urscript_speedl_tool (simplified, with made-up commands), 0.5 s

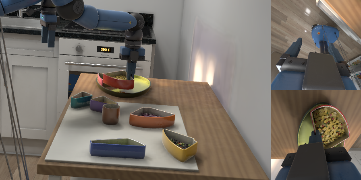R 14 438 1788, -1 100 0, -98 0 -22, 3. L -353 349 1938, 0 100 0, 43 0 -90, 94. Base. Camera 505, 2 27 96, 100 -8 0

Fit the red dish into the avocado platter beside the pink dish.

right: speedl(in_tool([-0.001, 0.001, 0.047, 0.00, 0.00, 0.00]), a=5)
right: rq_move(255)
left: speedl(in_tool([0.000, 0.000, 0.000, 0.00, 0.00, 0.00]), a=5)
left: rq_move(0)
set_base([0.000, 0.000, 0.000])
